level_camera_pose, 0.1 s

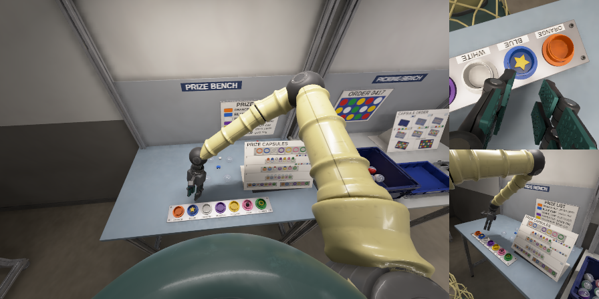R -159 727 387, -17 94 -30, -87 0 50, 32. Base. Camera 829, 0 71 70, 100 0 0
R460682347483594470413500550032 B500500500

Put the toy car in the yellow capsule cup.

R467681362492597479407500537032
